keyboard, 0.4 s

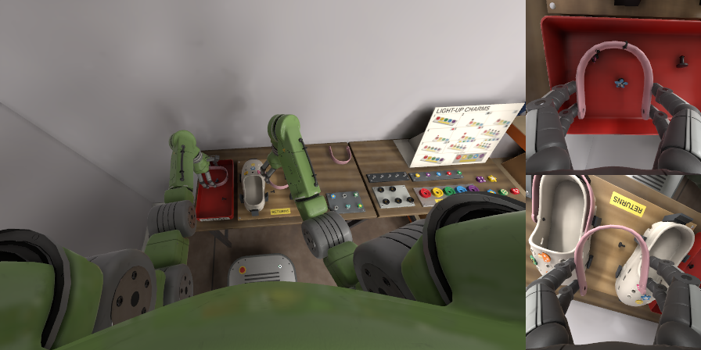R 64 624 371, 1 100 1, -89 1 -45, 98, tips 19 -59 147, 18 56 147, -18 56 147, -18 -59 146. L -250 745 426, 18 98 0, 7 -1 -100, 99, tips 19 59 147, 18 -57 147, -18 -57 146, -18 59 147. Base. Head -5 60. Camera 777, 0 87 50, 100 0 0

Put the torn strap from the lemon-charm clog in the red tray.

R> a71 f17 s49 e15 x15 L> f11 z3 thumb 0 15 -1 index 0 -20 -1 middle 0 -22 0 ring 0 24 -1
